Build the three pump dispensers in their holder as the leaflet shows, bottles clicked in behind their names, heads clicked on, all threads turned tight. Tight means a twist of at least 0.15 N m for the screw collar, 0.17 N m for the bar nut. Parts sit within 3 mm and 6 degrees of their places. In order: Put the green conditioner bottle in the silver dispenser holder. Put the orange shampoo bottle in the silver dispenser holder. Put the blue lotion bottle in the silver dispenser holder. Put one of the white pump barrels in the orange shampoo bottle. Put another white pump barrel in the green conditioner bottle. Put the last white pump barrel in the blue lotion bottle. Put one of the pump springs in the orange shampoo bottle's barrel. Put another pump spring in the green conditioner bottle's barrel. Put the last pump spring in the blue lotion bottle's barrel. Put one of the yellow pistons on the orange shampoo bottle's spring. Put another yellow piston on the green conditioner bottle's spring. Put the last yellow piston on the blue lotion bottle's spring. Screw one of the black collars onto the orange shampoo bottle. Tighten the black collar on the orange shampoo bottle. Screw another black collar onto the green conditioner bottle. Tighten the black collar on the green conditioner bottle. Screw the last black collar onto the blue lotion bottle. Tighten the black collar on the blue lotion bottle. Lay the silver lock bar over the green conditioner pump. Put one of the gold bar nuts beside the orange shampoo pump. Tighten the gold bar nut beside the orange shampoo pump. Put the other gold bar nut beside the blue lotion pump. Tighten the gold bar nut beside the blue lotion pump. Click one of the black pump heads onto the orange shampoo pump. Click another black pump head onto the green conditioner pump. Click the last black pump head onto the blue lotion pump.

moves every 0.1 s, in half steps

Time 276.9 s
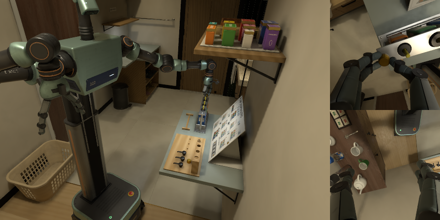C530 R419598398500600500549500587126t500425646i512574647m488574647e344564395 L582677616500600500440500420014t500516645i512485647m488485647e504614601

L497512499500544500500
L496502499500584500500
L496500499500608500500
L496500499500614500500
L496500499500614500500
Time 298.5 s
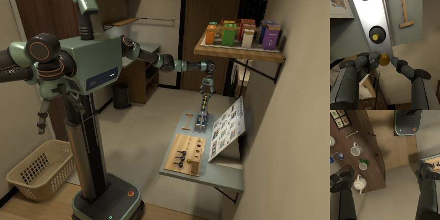C530 R419598398500600500549500587126t500425646i512574647m488574647e344564395 L582679616500600500415500552025t500522645i512479646m488479646e504613601

L497498497500386500500
L497498497500388500500
L497498499500388500500
L497498499500388500500
L497498499500388500500
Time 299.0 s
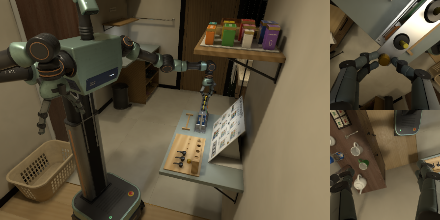C530 R419598398500600500549500587126t500425646i512574647m488574647e344564395 L582679616500600500416500445025t500522645i512479646m488479646e504613601

L499498498502388499500
L499498498502390499500
L499498498499386498500
L498498501499388498500
L499498503500390500500
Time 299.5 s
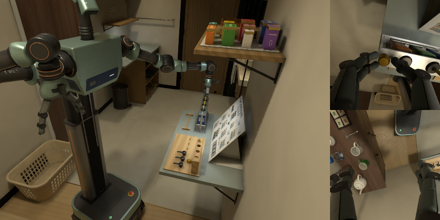C530 R419598398500600500549500587126t500425646i512574647m488574647e344564395 L582679616500600500502500400025t500522645i512479646m488479646e504614601

L501498502500388500500
L500498500500388500500
L500496500500388500500
L499496503500388500500
L498498505500388500500
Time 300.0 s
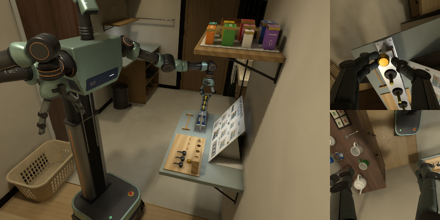C530 R419598398500600500549500587126t500425646i512574647m488574647e344564395 L583679616500600500585500448025t500522645i512479646m488479646e506612599

L498498505500396500500
L499496503500432500500
hold
hold
hold
Lt500495500i500504500m500504500
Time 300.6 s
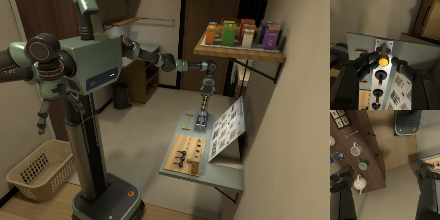C530 R419598398500600500549500587126t500425646i512574647m488574647e344564395 L583679616500600500599500485025t500521645i512479646m488480646e506611599

hold
Lt500495500i500504500m500504500
Lt500495500i500505500m500499500
Lt500501500
Lt500499500i500501500m500501500
Lt500488495i500508497m500510497
Lt500478490i500515494m500518494
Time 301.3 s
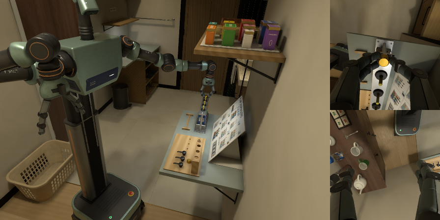C530 R419598398500600500549500587126t500425646i512574647m488574647e344564395 L583679616500600500599500485017t500516646i512484647m488482647e506611599

L496500499500522500500t500480491i500514494m500515495
L496502499500564500500t500479489i500516493m500517493
L495502498499598498500t500479489
L495502498500608500500t500476487i500518492m500519492
L495502498500610500500t500473485i500520491m500521491
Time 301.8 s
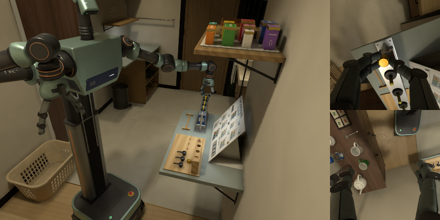C530 R419598398500600500549500587126t500425646i512574647m488574647e344564395 L583679616500600500573500432014t500515645i512485646m488484646e506612599

L495502498500608500500t500471483i500522490m500522490
L494502500500608500500
L494502500500610500500t500472484
L494500500500610500500
L494500502500608500500
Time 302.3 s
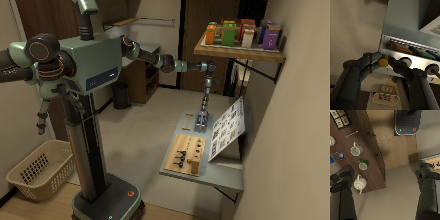C530 R419598398500600500549500587126t500425646i512574647m488574647e344564395 L583679615500600501484501401013t500514644i512485646m488483646e505613600

L494502502498610501500
L494502502500610500500
L495502504500612500500
L495502504500610500500
L497502503500608500500
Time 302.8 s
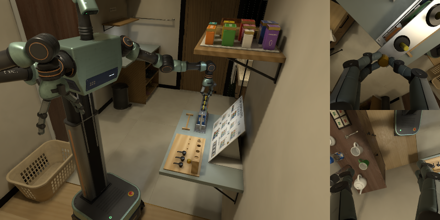C530 R419598398500600500549500587126t500425646i512574647m488574647e344564395 L582679615501600500409501458013t500514644i512485646m488483646e504614601

L497502503501610502500
L497502503501608502500
L497502503500608500500
L499500504498608501500
L499500504498612501500
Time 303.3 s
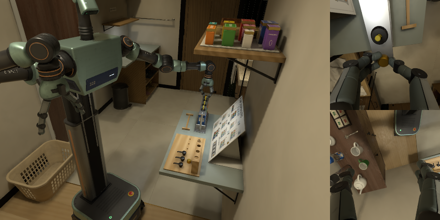C530 R419598398500600500549500587126t500425646i512574647m488574647e344564395 L582679616500600500415500552013t500514644i512485646m488484646e504614601

L499502503500610500500
L499502503502612499500
L501500502500608500500
L501500502501610502500
L500500500500610500500
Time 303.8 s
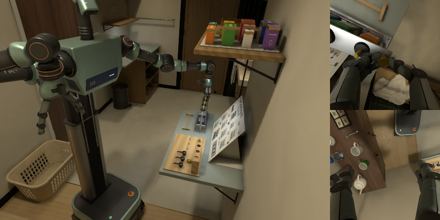C530 R419598398500600500549500587126t500425646i512574647m488574647e344564395 L582679617500600500487500599013t500514644i512485646m488483646e505613600

L500500500500610500500
L500500500500610500500
L499500498502612499500
L499500498502590499500
L497500499500546500500
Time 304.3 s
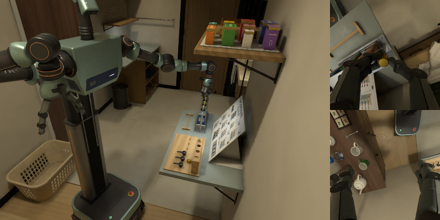C530 R419598398500600500549500587126t500425646i512574647m488574647e344564395 L583680617500600500578500563013t500514645i512485646m488484646e505612600

hold
L496500499500504500500
hold
hold
Lt500485493i500512495m500511496
Lt500499500i500501500m500501500
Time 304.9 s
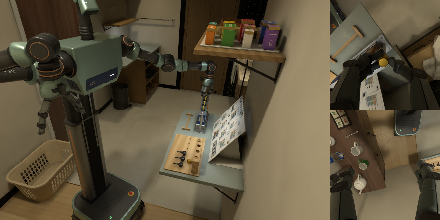C530 R419598398500600500549500587126t500425646i512574647m488574647e344564395 L583680617500600500581500558014t500515645i512485646m488484646e506612599

Lt500501500i500499500m500499500
Lt500502500i500497500m500497500
Lt500501500m500498500
hold
Lt500500499m500499500
Li500499500
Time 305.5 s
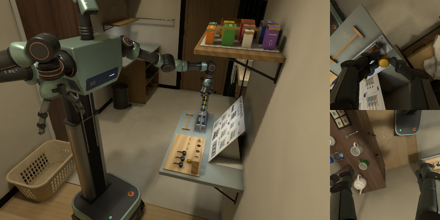C530 R419598398500600500549500587126t500425646i512574647m488574647e344564395 L583680617500600500582500558020t500518645i512482646m488481646e505612599

L497480499
L496450495
L490428484m500501500
L482430468t500501500i500499500
L474444445500496500500t500502501m500500501
